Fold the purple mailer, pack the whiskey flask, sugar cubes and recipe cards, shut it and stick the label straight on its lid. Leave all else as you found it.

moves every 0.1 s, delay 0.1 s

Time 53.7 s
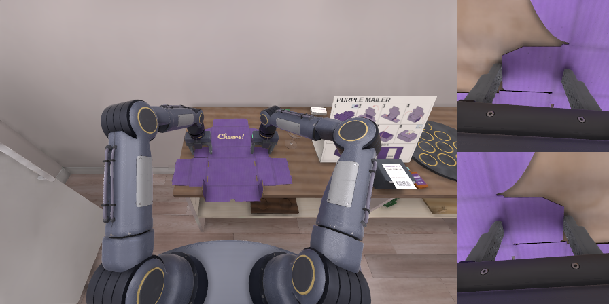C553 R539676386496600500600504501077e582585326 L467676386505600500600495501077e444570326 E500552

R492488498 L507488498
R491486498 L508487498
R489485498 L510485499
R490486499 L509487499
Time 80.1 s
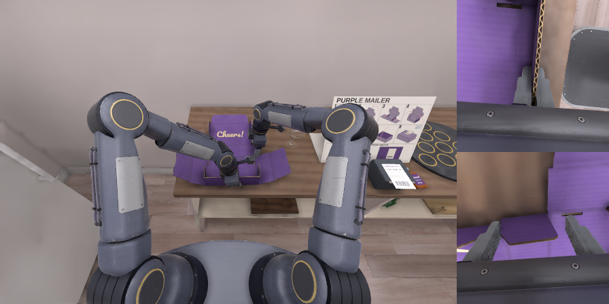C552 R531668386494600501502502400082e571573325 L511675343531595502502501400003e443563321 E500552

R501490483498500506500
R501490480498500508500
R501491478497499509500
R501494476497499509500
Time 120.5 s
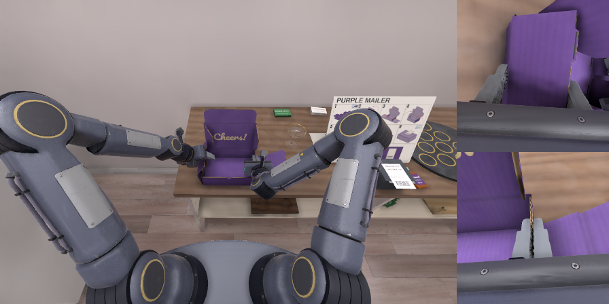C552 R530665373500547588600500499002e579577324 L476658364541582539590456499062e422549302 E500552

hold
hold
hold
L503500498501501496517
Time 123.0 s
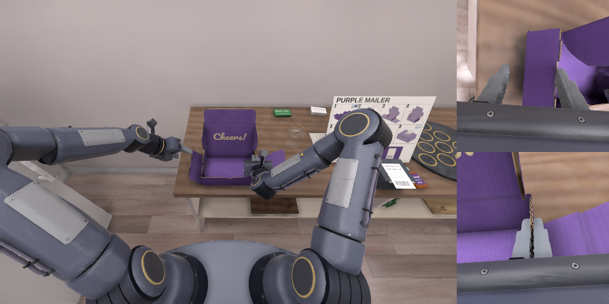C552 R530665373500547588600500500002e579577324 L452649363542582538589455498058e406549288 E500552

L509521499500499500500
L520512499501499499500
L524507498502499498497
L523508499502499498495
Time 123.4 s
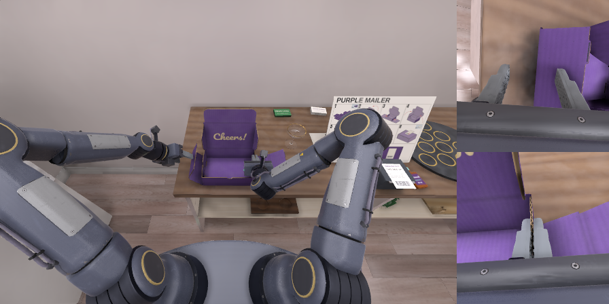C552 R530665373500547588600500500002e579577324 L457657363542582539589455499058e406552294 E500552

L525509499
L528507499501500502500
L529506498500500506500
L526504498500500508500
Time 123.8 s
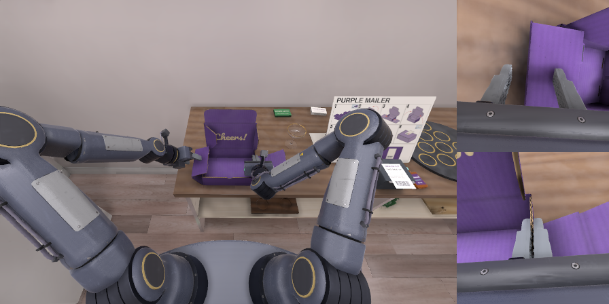C552 R530665373501547588600500499002e579577324 L467660363542581541589455499053e415551300 E500552

L521502499500500507500
L519503499500500505500
L518506500501500503500
L516508500502500502500
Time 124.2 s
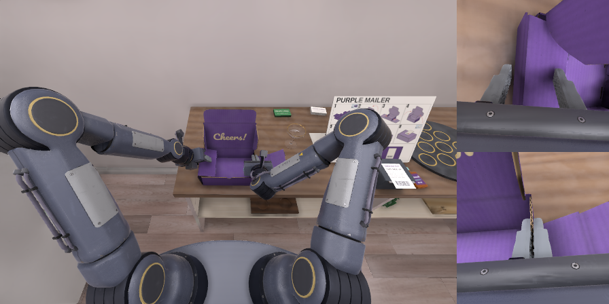C552 R529665373501547588600500499002e578577324 L475661363535585541593463499053e429548303 E500552

L510507499
L504503499501500501500
L503502498500500500500
hold
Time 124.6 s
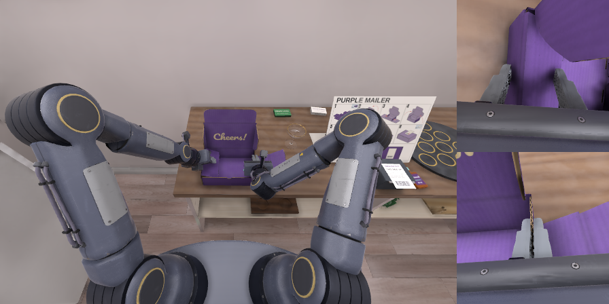C552 R530665373501547588600500499002e578577324 L478663363532584543594465499054e434548305 E500552

hold
L502512498497501507496
L501522498495502514490
L500522499496502519500
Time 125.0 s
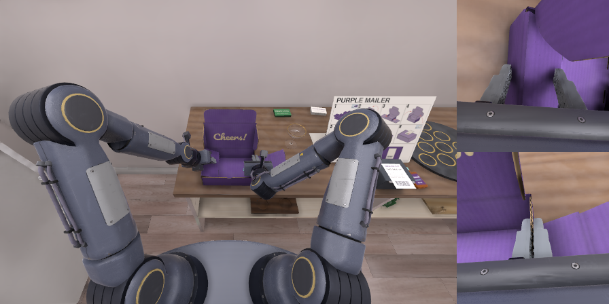C552 R530665373501547588600500499002e579577324 L478666363527587541596471499054e445547306 E500552

L497518499497501519483
L498514499499500516500
R499505499 L497512499499500511490
L494508499500500506490
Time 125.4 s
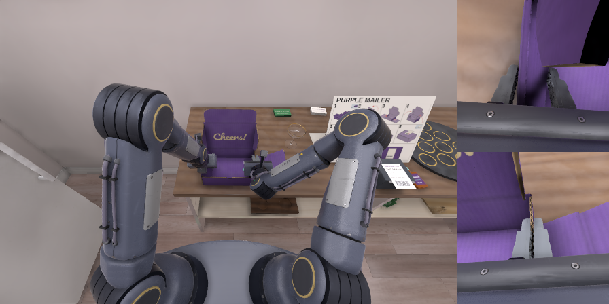C552 R529665373501547588600500499002e578577325 L476672363504592538600496499032e470549305 E500552

L494504499500500503490
L493500499500500501473
L494497499
L498496499
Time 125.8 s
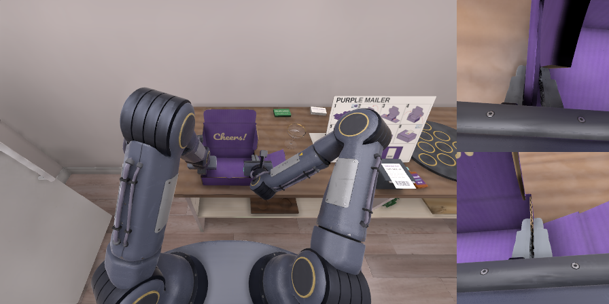C552 R530665373501547588600500499002e578577324 L473673363500592538600500499009e471549304 E500552

L499496499
hold
L500498499500500499497
L500502499
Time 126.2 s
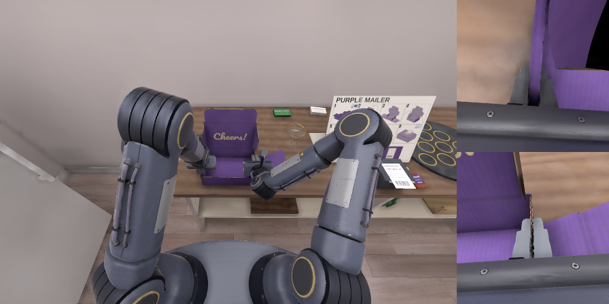C552 R529665373500547588600501499002e578577324 L473672363499592538600501499009e472549303 E500552

L500508499
L500511499
L500513499499500500505
hold
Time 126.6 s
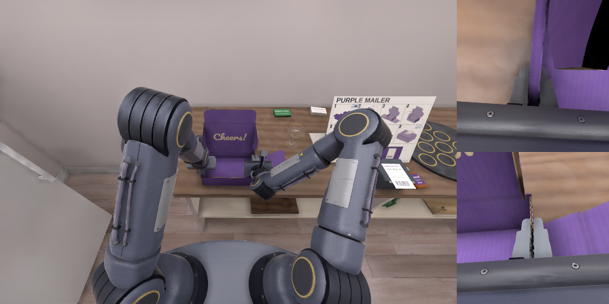C552 R529665373501547588600500499002e578577325 L473674363500592538600500499010e472550306 E500552

hold
hold
L500510498
L500512498
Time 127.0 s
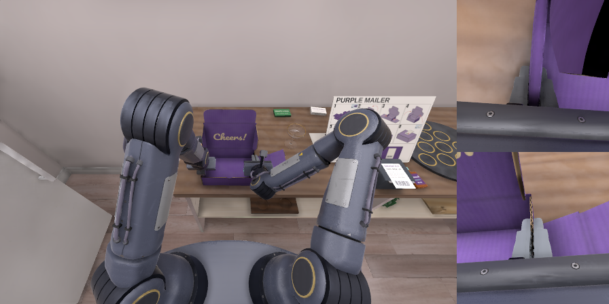C552 R529665373501547588600500499002e578577325 L473675363500592538600500499009e471551307 E500552

hold
L500510498
hold
hold
L500502500504501500500
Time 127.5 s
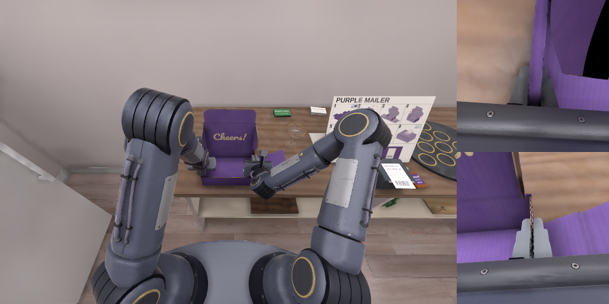C552 R529665373501547588600500499002e578577325 L473675364500592538600500499009e471551307 E500552

L500495501509501500500
L500492502514500500500
L500491504516500500500
L500497504513501499500
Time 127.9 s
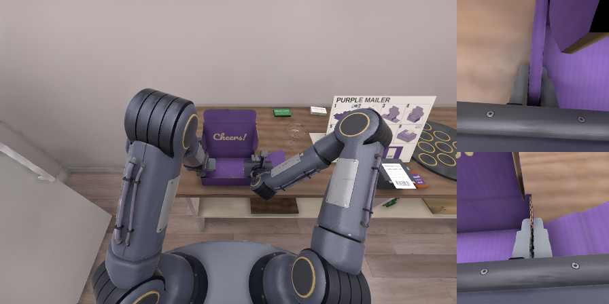C552 R529665373500547589600501500002e578577324 L473674364499588547600501500010e475550304 E500552

L500505503
L500509502
L500512501
L500513500
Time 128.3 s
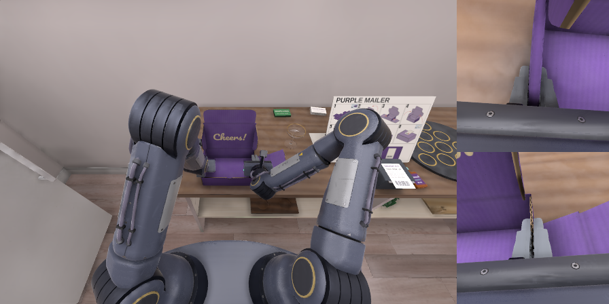C552 R529665373500547588600500499002e578577325 L473674365500586551600500499010e475551306 E500552

hold
hold
hold
hold
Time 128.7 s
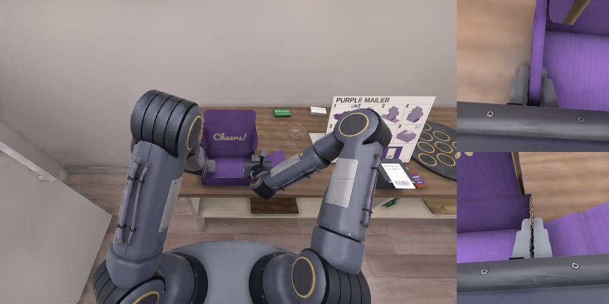C552 R529665373500547588600500499002e578577325 L473674365500586551600500499010e475551306 E500552

hold
hold
hold
hold
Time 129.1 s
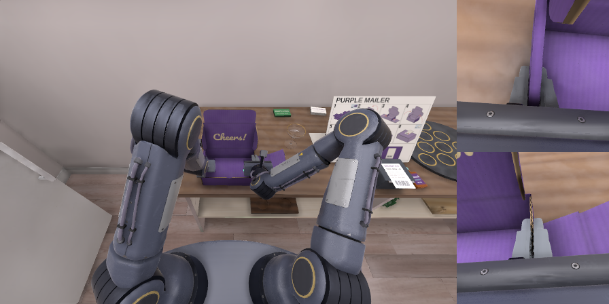C552 R529665373500547588600500499002e578577325 L473674365500586551600500499009e475551306 E500552

L500514500
L500515500
L500516500
hold
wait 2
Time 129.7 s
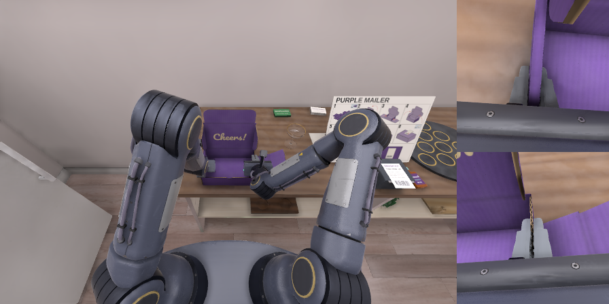C552 R529665373500547588600500499002e578577325 L473675365500586551600500499010e475552306 E500552

hold
hold
L500506498498501500500
L501497497494501500510
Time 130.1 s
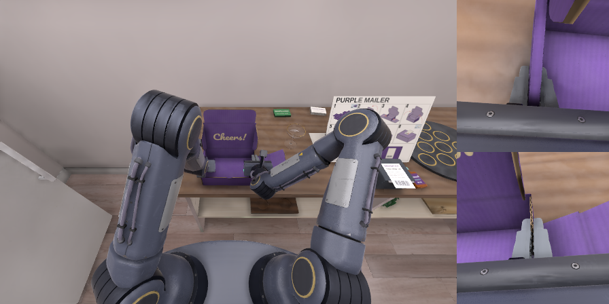C552 R529665373500547588600500499002e578577325 L473674365500586551600500499010e474551306 E500552

L501495497493501500508
L502494498495500500520
L503497497496500499500
L502499497496500499500
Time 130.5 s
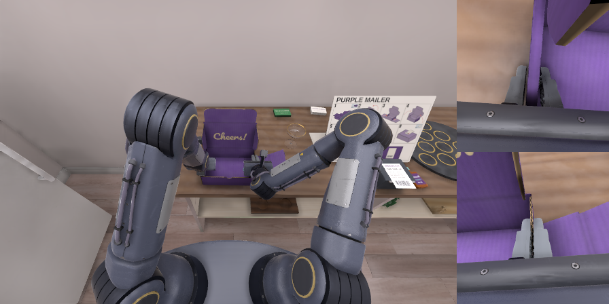C552 R529665373501547588600500499002e578576324 L473673363500590543600501499018e473549304 E500552

hold
hold
hold
hold
hold
